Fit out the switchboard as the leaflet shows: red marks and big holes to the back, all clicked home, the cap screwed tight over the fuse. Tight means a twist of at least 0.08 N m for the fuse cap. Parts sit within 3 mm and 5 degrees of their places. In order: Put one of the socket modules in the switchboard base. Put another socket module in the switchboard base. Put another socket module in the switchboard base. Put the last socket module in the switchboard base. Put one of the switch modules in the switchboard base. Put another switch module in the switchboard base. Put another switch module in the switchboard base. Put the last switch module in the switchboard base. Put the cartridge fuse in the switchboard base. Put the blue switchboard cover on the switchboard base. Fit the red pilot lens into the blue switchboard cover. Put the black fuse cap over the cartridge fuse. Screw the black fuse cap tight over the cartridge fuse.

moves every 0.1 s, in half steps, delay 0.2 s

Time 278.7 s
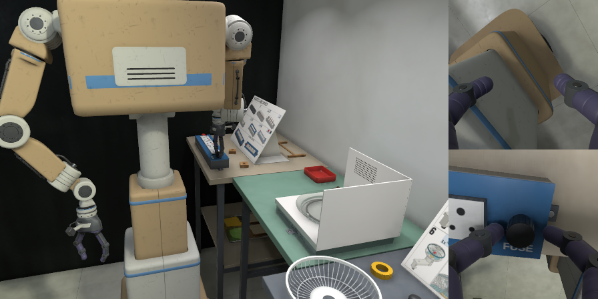C519 R498627605500600501534501406036t500474646i500526647e512562548 L395671470507598484405511528058t500538646i500463647e355559462

Rt500499500i500494500
Ri500494500
Ri500494499
Rt500503499i500495498
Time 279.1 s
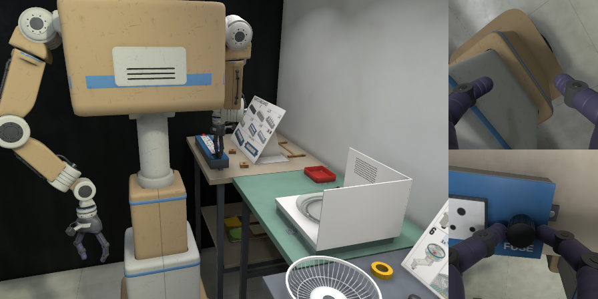C519 R497627605500600501534501406026t500476646i500518647e512562548 L395671470507598484405511528058t500538646i500463647e355559462

Rt500507498i500490496
Ri500491496
R500498500500524500500t500507498i500490496
R500496500500568500500
R501496497500602500500i500489496
R501496497500614500500t500506498i500488495
